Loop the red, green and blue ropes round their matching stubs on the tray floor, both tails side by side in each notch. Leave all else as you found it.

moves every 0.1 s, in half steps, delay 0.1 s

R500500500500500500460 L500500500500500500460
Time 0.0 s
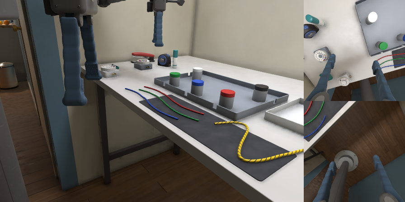C522 R470530338500600500506500400124e423464269 L507523471500600500506500400124e442473521

R507502505500492500460 L500504496500502500460
R520506514500478502460 L497508488500506498460
R537512526498458502500 L495516474500514496500
R557518537497438504460 L493524463501520492460
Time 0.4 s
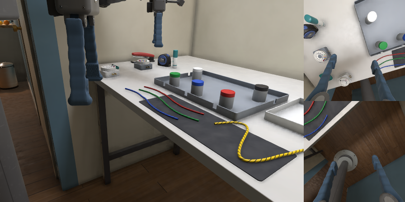C522 R471530339499600500512500401106e423465270 L507524470501600500504500400106e442474521

R568522546495424505460 L492530455501524490460
R575524553495416505460 L490534449499526490460
R577524555494414503460 L490534449499528490460
R579524555494412503460e548542593 L490534449499528490460
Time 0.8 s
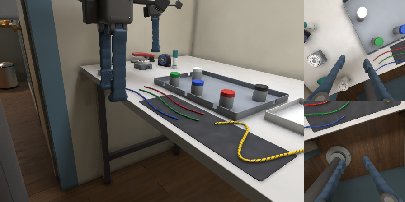C522 R482533346497600497549499413047e431469280 L505528463505600500492500400049e442477520

R581524554494412501477e542544596 L489534447499528490476
R581524554494412501500 L489534447497528490500
R581526554494412499500 L489534447497528490500
R581526554494412499500 L489534447497528490500
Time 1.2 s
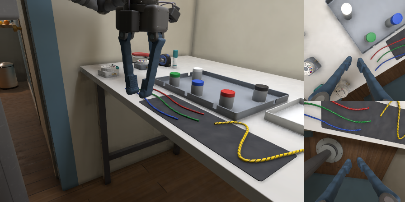C522 R495537354497600493584499445019e439475295 L503534455510599498477500403019e442482519

R581526554494410497500 L489534447497528490500
R581524552493410495500 L489534447497528490500
R581524554493410495500 L489534447495528491500
R581524554493412493500 L489534447495528491500e494540483
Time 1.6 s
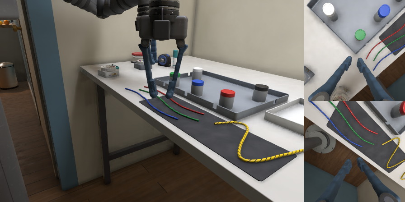C522 R508541362501599490599498490019e444479311 L502539447515599494462500407019e442486517

R581524554493412493500 L489534447495528491500
R581524554493412493500 L489534447495528491500
R579524553495414493500 L490532449495528493500
R577522549495420491500 L490532453495526493500
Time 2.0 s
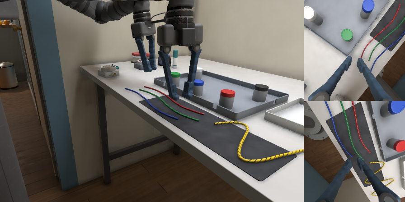C522 R520545370508599489593497536019e446481327 L500544439518598489448500414019e441492514

R566518542497430490500 L491528459495522495500
R555514534497444490500 L494522466495516495500
R539508525499460492500 L495514476498512496500
R526504515499474494500 L498508486
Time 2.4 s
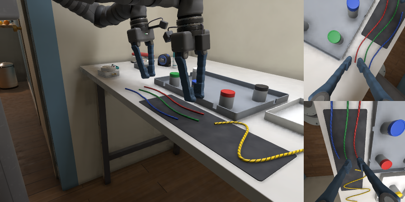C522 R530548376514599491574495567019e447479341 L498549433519597485439500421019e440497512

R517502508 L499504492
hold
hold
hold
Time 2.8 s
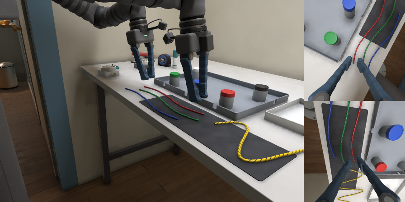C522 R532548378517598493568494573019e447478345 L498549431520597484437500422019e440498511

hold
R500502500 L500502500
R500516500 L500516500
R500532500500498500500 L500532500
R502546502 L498548500
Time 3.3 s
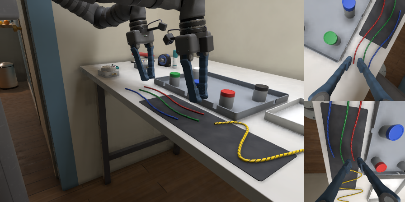C522 R533549378517598493568494573019e447478345 L498550431520597484437500422019e440498511

R502552500500500500491 L498554502500500500481
R496542499502508504500 L500540502
R487528494507520505500 L500524502
R483514490509532509500
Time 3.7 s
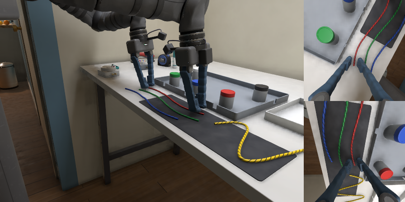C522 R532556378516598493569494572010e446479349 L498558432520597484437500422019e438501511

R480506488513542510500 L500506500
R485502490515546510500
R487500494515550508500
R494500497515550508500
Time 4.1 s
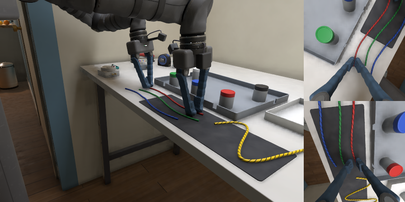C522 R530558376510599497583493555010e446480348 L498558432520597484437500422001e438502510

R496500499517550506500
R498500500519548506500
R498502500521546507500
R498502500525542509500
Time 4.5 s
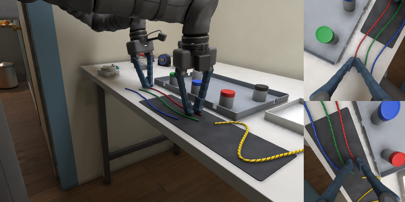C522 R529557376507600504595492531010e446480346 L498558432520597484437500422001e438502510

R500502500530538510500
R498502498536532512500
R498502498538528511500
R498502498538522511500
